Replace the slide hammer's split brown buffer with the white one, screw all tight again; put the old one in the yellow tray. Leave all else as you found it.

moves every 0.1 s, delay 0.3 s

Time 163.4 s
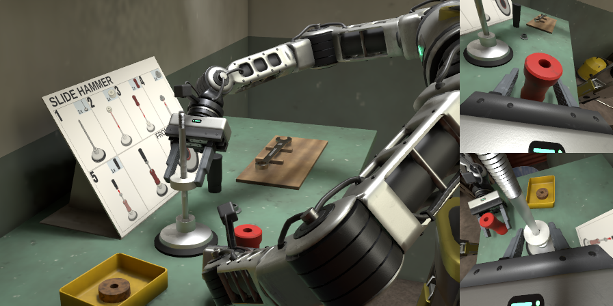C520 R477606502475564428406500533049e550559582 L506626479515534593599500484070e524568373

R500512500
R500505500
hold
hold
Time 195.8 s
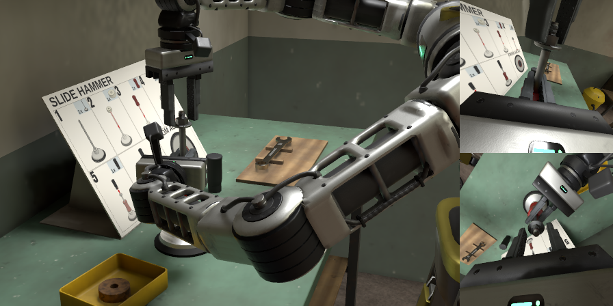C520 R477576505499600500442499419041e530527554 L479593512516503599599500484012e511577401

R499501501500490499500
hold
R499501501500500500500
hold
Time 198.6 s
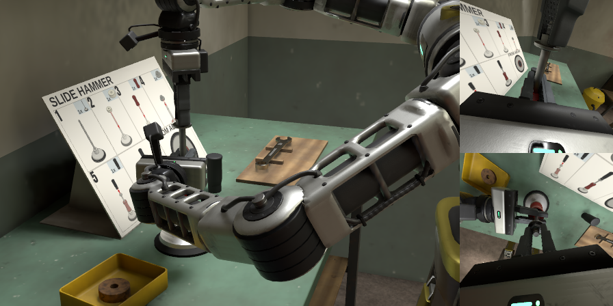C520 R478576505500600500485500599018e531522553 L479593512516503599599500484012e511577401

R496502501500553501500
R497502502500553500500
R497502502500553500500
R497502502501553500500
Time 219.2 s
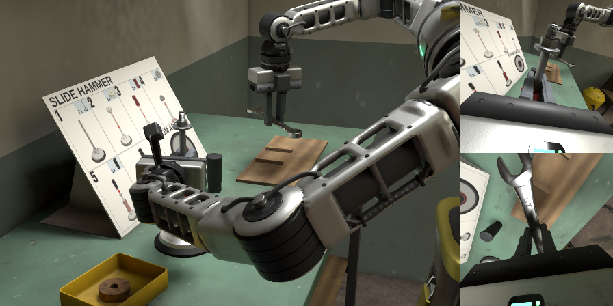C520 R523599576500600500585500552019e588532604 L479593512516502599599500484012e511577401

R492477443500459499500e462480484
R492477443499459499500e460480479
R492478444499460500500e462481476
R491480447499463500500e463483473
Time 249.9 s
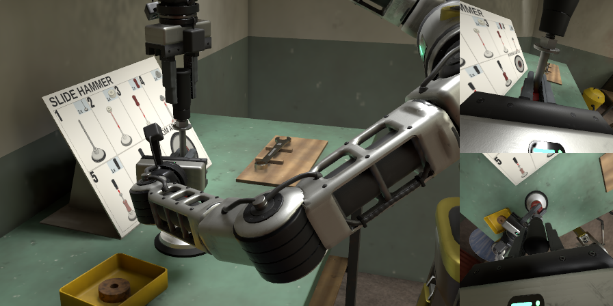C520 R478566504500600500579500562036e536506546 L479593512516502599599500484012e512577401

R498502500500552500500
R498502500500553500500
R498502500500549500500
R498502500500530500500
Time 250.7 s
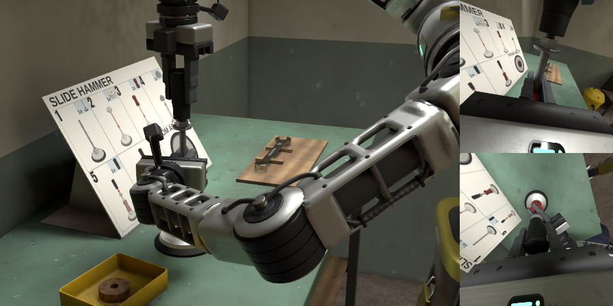C520 R478566504500600500575500434036e538500541 L479593512516502599599500484012e512577401

hold
R498502500500499500511
hold
R499501501
hold
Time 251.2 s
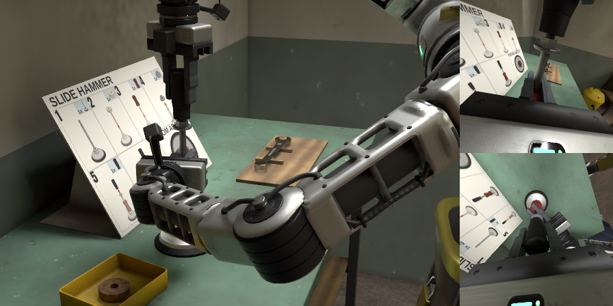C520 R478566504500600500575500434037e538499541 L479593512516502599599500484012e512577401

R499500501500496500500
R498500500500477500500
R498500501500457500500
R499500501500448500500
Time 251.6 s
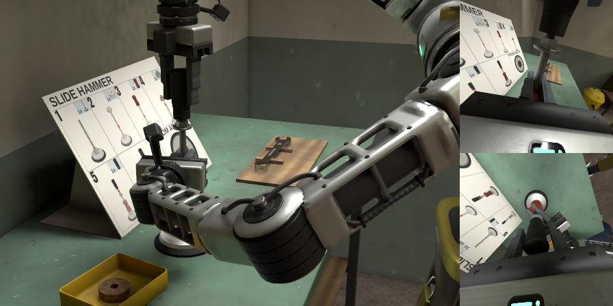C520 R478566504500600500575500434047e538499541 L479593512516502599599500484012e512577401

R499501501500446500500
R499501500500446500500e497506504
R499501500500446500500
R499500500500446500500
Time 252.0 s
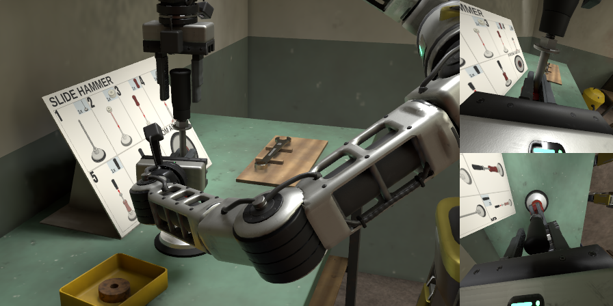C520 R478566505500600500600500494047e537503545 L479593512516502599599500484012e512577401

R499501501500446500500
R499501501500446500500
R499501501500446500500
R498501501500446500500
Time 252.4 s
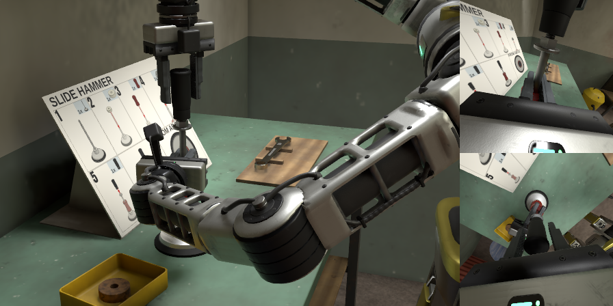C520 R478566504500600500572500569047e536506547 L479593512516502599599500484012e512577401

R498501500500446500500
R499501500500446500500
R499501501500446500500
R499501501500446500500e499504502
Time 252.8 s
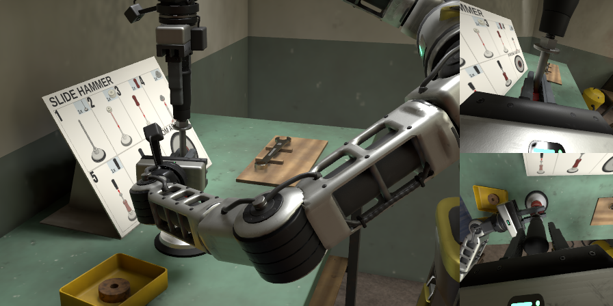C520 R477566505500600500497500600047e534511549 L479593512516502599599500484012e512577401

R499501500500446500500
R499501500500446500500
R499501501500446500500
R499501501500446500500
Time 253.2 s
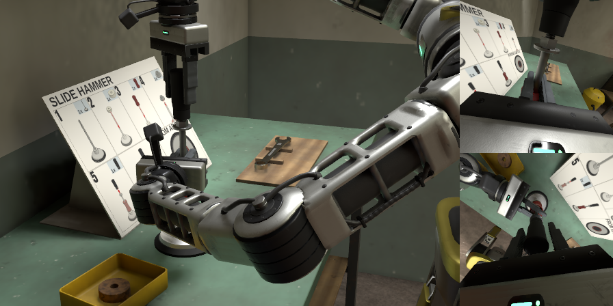C520 R478566505500600500432500573047e533513550 L479593512516502599599500484012e512577401

R499501501500446500500
R499501500500446500500
R498501500500446500500
R498501500500446500500e499503500
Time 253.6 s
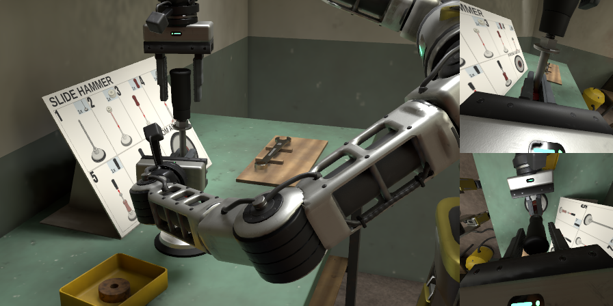C520 R478566504500600500401500488047e532516551 L479593512516502599599500484012e512577401

R499501500500450500500
R499501501500469500500
R499501501
hold
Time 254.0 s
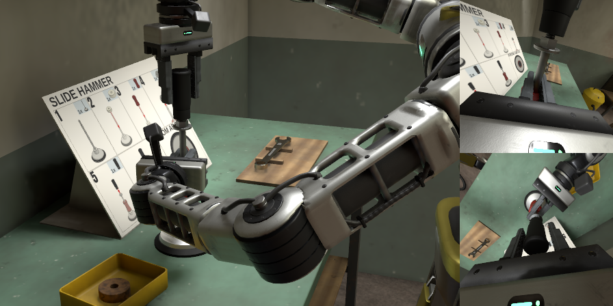C520 R477566504499600500441500419047e532518552 L479593512516502599599500484012e512577401

hold
R499501500500500500478
hold
hold
hold
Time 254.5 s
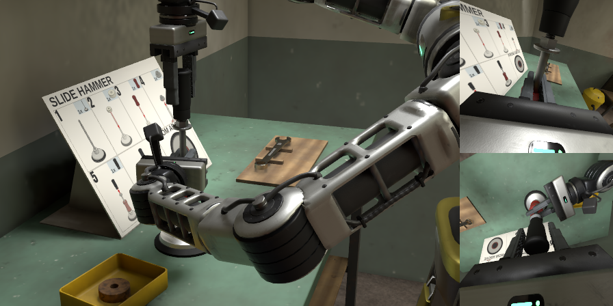C520 R478566504499600500456500410047e532519552 L479593512516502599599500484012e512577401

R498501501500513499500
R498501501500535499500
R498502501500549500500
R498502501500554500500
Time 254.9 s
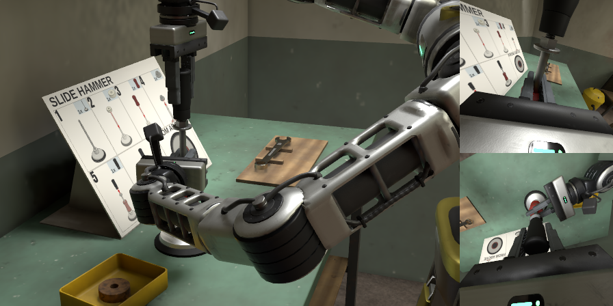C520 R478566504500600500454500411036e532518552 L479593512516502599599500484012e512577401

R498502501500554500500
R499502501500554500500e501492497
R499502501500554499500
R499502501500554499500
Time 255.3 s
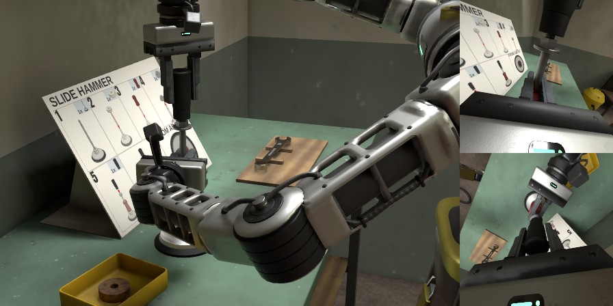C520 R478566504500600500406500465036e532517551 L479593512516502599599500484012e512577401

R499502501500554500500
R499502501500554500500
R499502500500554499500e503493497
R499502500499555500500
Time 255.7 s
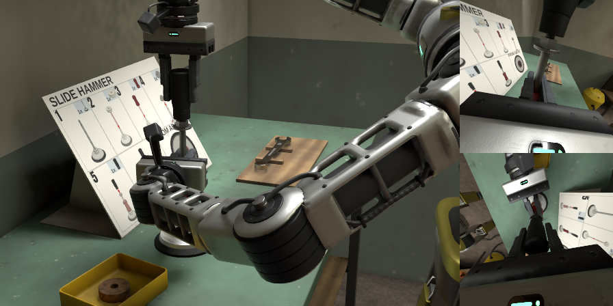C520 R478566504500600500407500536036e533514550 L479593512516502599599500484012e512577401

R499502500499554500500
R499502500499554499500
R499502500499554500500
R499502500499554500500e503490495
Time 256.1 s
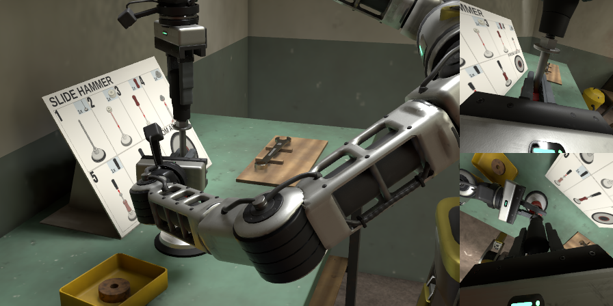C520 R478566505500600500464500593036e534511549 L479593512516502599599500484012e512577401

R499502500499554500500
R499502500499554500500
R499502500499554500500
R498502500499554500500
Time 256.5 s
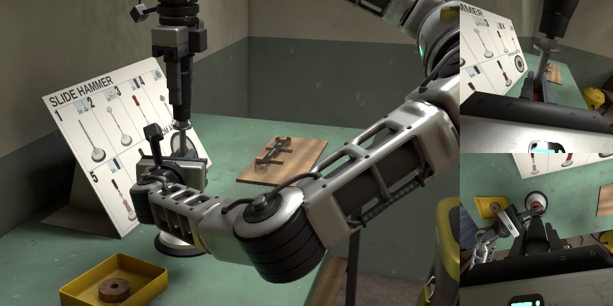C520 R478566505500600501553500585036e535507547 L479593512516502599599500484012e512577401

R498502500499554500500
R498502500500554500500
R498502500500554500500
R498502500500554501500e505489491
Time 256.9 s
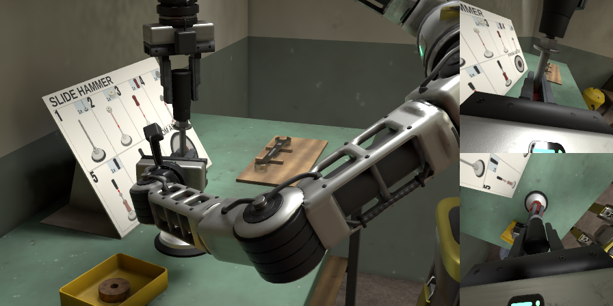C520 R478566505500600500596500528036e536504545 L479593512516502599599500484012e512577401

R498502500500542501500
R498502500500520500500
hold
hold
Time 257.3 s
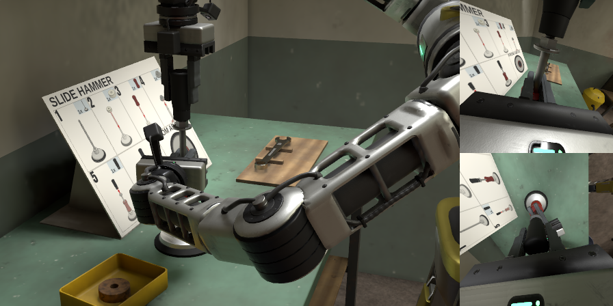C520 R478567505500600500586500448036e538501542 L479593512516502599599500484012e512577401

R498502500500499500511
hold
hold
hold
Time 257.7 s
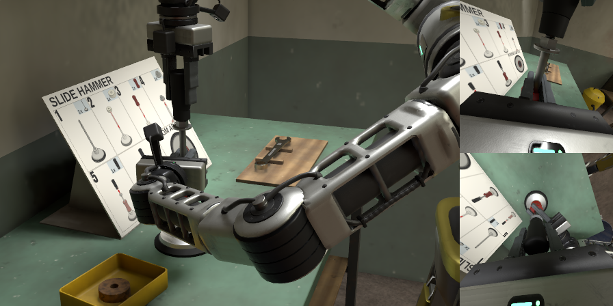C520 R478567505500600500575500434036e538500541 L479593512516502599599500484012e512577401

R499500501500496500500
R499500501500477500500
R499500501500457500500
R499500500500448500500
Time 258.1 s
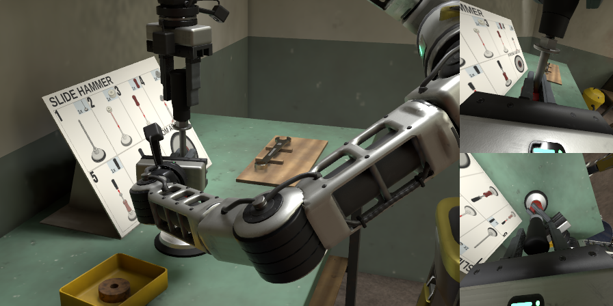C520 R478567504500600500576500435047e538500541 L479593512516502599599500484012e512577401

R499500501500446500500
R498501501500446500500
R498501501500447500500
R499501500500447500500
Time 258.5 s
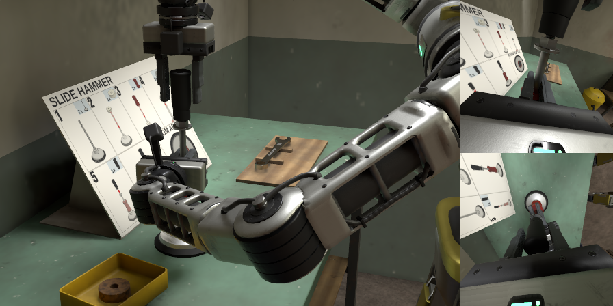C520 R478567504500600500599500483047e537502544 L479593512516502599599500484012e512577401

R499501500500446500500
R499501500500446500500e499505504
R499501501500446500500
R499501500500446500500
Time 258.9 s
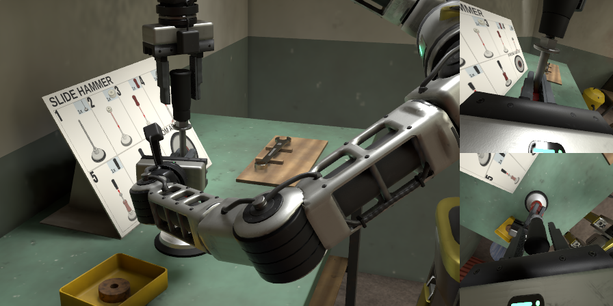C520 R478567504500600500573500569047e535508547 L479593512516502599599500484012e512577401

R499501501500446500500
R499501501500446500500
R499501500500447500500
R498501500500447500500
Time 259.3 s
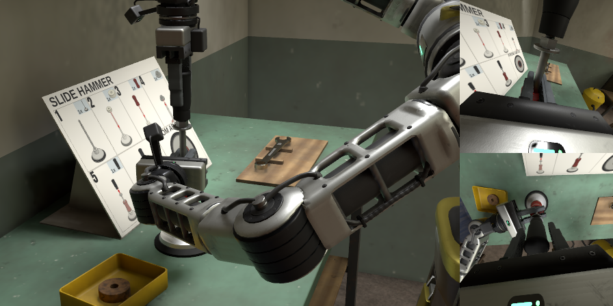C520 R478567504500600500509500600047e534510548 L479593512516502599599500484012e512577401

R498501501500446500500
R499501501500446500500
R499501501500446499500e500503501
R499501500500446500500
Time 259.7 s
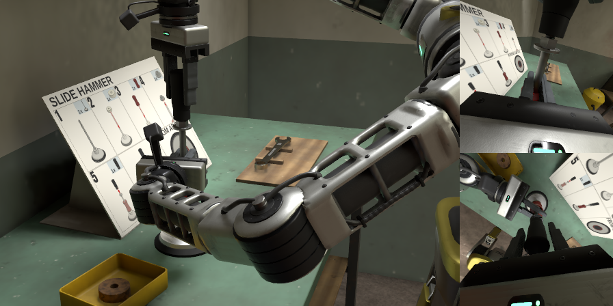C520 R478567504500600500426500567047e533514550 L479593512516502599599500484012e512577401

R499500500500446500500
R499501501500447500500
R498501501500447500500
R499501500500446500500
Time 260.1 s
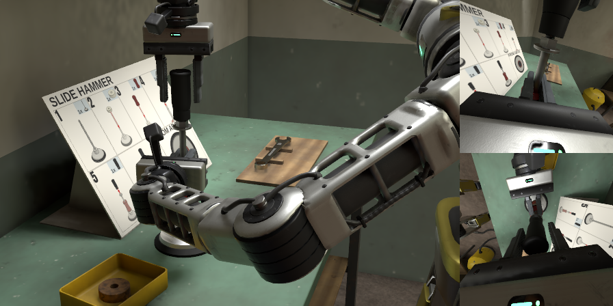C520 R478567504500600500400500490047e532516551 L479593512516502599599500484012e512577401

R499501500500450500500
R499501500500469499500
R498501501500489500500
R499501500
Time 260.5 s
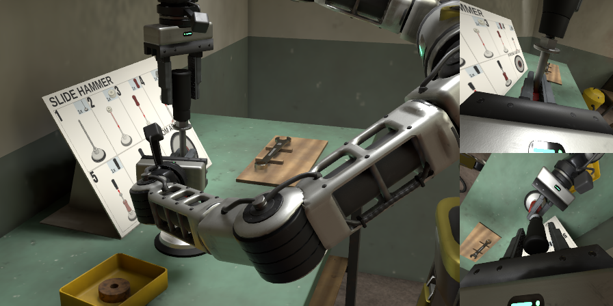C520 R478567504499600500439500421047e532519552 L479593512516502599599500484012e512577401

hold
R499500500500501499478
hold
R498501501500500500500
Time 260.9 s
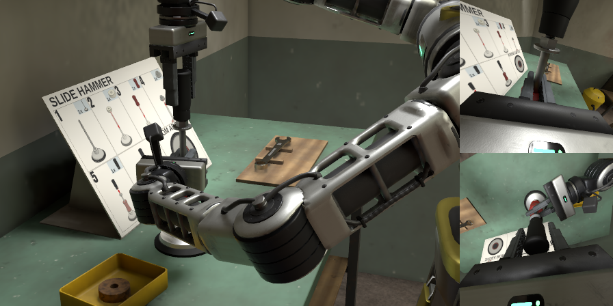C520 R478567504499600500454500411047e532519552 L479593512516502599599500484012e512577401

hold
R498501501500504500500
R499502501500523500500
R499502501500543500500
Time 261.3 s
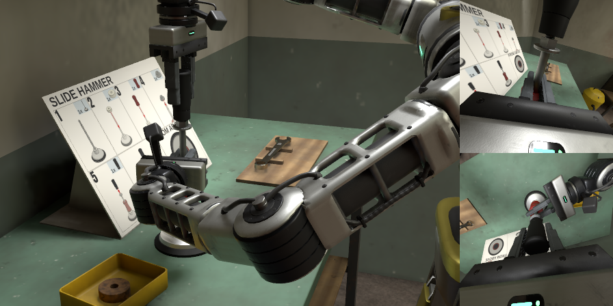C520 R478566504500600500454500411036e532519552 L479593512516502599599500484012e512577401

R498502501500552500500e501492497
R498502500500554500500
R499502500500554500500
R499502500500554499500
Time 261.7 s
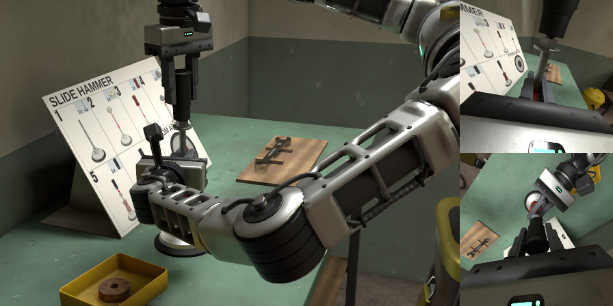C520 R478566504500600500415500448036e532517551 L479593512516502599599500484012e512577401

R499502500500554499500
R499502500500554500500
R499502500500554500500
R499502500499554500500e502492497
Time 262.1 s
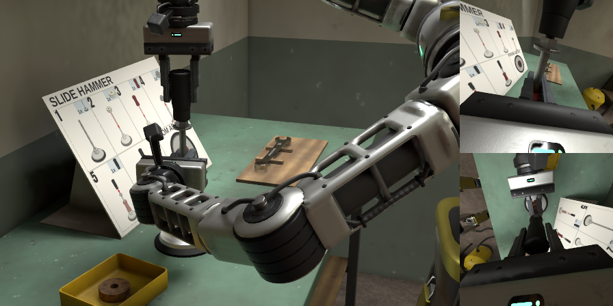C520 R478567505500600500404500528036e533515551 L479593512516502599599500484012e512577401

R498502500499554500500
R499502500500554499500
R499502500499554500500
R499502500499553500500
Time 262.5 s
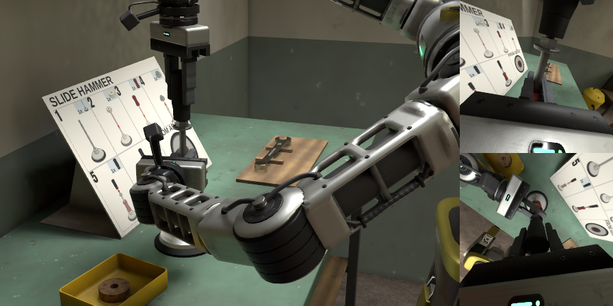C520 R478567505500600500456500590036e534512549 L479593512516502599599500484012e512577401

R498502500499553500500
R498502500499554500500e503491495
R498502500499554500500
R498502500499554500500
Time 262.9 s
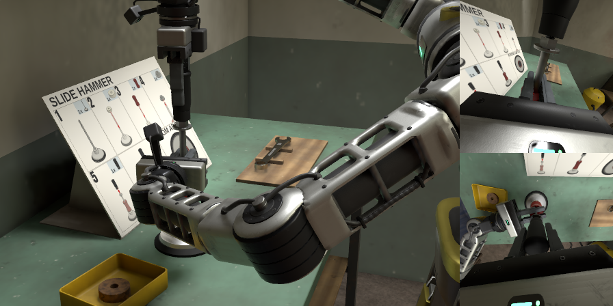C520 R478567505500600501535500594036e535509548 L479593512516502599599500484012e512577401

R498502500499554500500
R498502500499554500500
R498502500500554501500
R498502500500554501500
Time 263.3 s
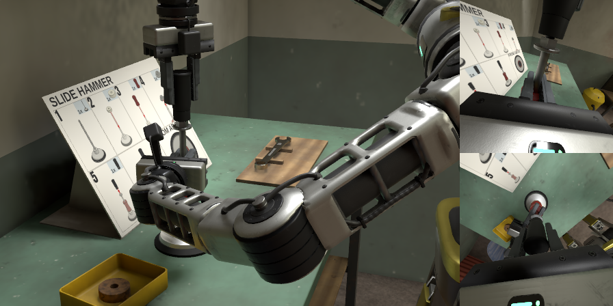C520 R478567505500600500589500547036e536506546 L479593512516502599599500484012e512577401

R498502500500554500500
R498502500500550500500e504490491
R498502500500531501500
hold
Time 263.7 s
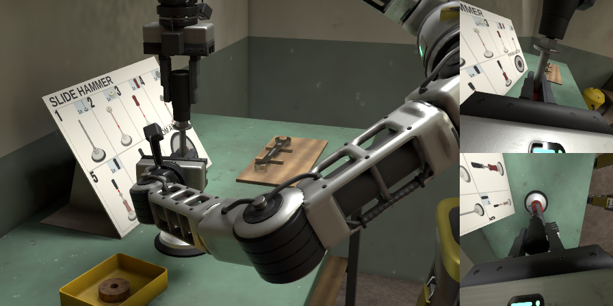C520 R478567504500600500594500466036e537503544 L479593512516502599599500484012e512577401

hold
hold
R498502500500500500511
hold
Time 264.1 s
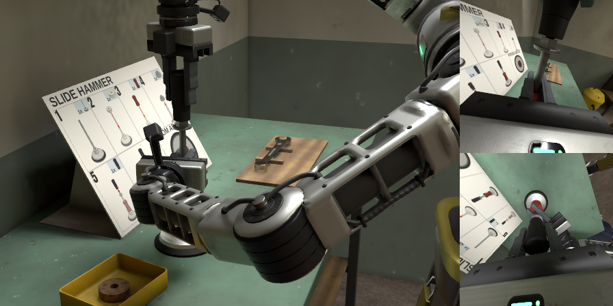C520 R478567504500600500575500434036e538500542 L479593512516502599599500484012e512577401

hold
hold
R499500501501487500500
R499500501500465500500
R499500501500451500500
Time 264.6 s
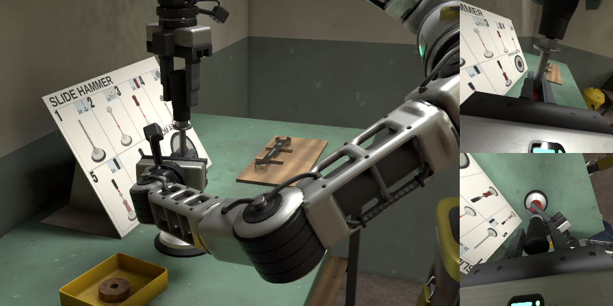C520 R477567504500600499575500433047e538500541 L479593512516502599599500484012e512577401

R499501501500447500500
R499501500500446500500
R498501500500446500500
R499500501500446500500
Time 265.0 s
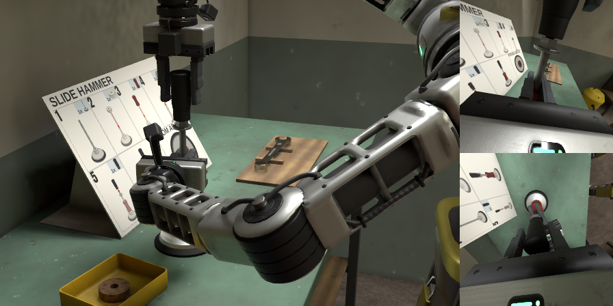C520 R478567505500600500598500483047e537503544 L479593512516502599599500484012e512577401

R499501501500447500500
R499501501500447500500
R499501500500446500500
R499501500500446500500e498505502
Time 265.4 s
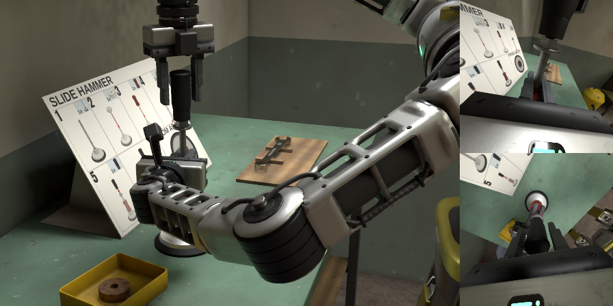C520 R478567504500600500579500561047e535507547 L479593512516502599599500484012e512577401

R498501500500446500500
R498501501500446500500
R499501501500446500500
R499501500500446500500
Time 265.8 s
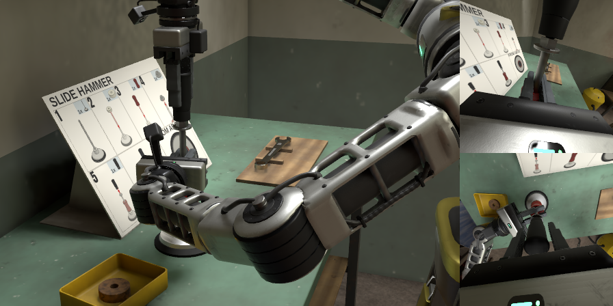C520 R478567504500600500519500598047e534510549 L479593512516502599599500484012e512577401

R499501500500447500500
R499501501500447500500
R499501501500446500500
R499501501500446500500e499504502
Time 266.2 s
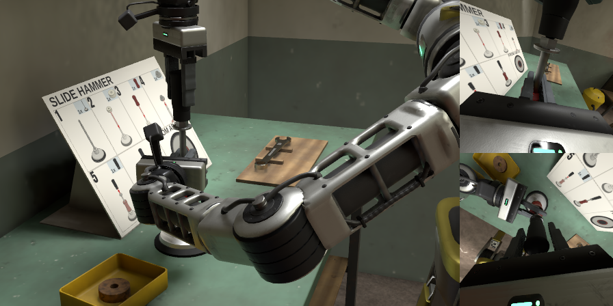C520 R478567504500600500433500574047e533514550 L479593512516502599599500484012e512577401

R499501501500446500500
R499501500500446500500
R499501500500446500500
R498500500500446500500
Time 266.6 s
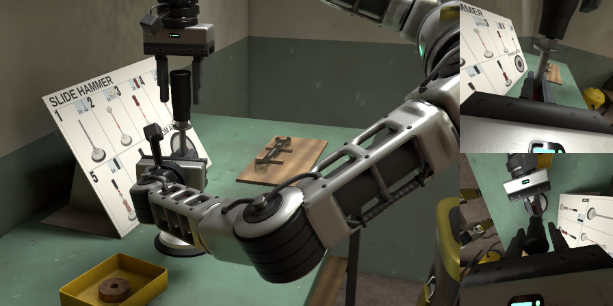C520 R478567505500600500400500501047e532516551 L479593512516502599599500484012e512577401

R498501501501447500500
R499501500501459500500
R499501500500480499500
hold
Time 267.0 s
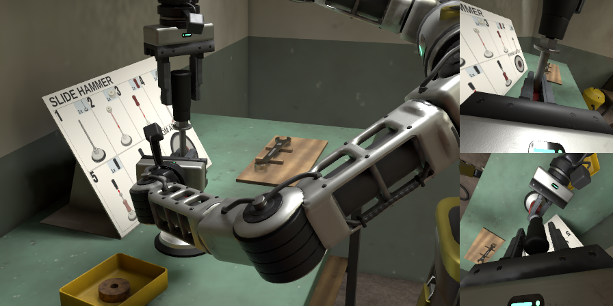C520 R477567505499600500432500427047e532519552 L479593512516502599599500484012e512577401

hold
hold
R499501500500500500478
hold
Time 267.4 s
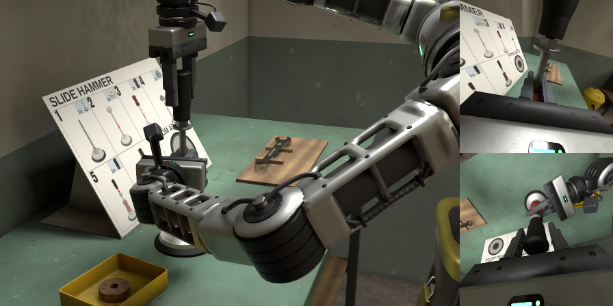C520 R477567505500600500454500411047e531520552 L479593512516502599599500484012e512577401

hold
hold
R499501500500512500500
R499501500500534500500e502494499
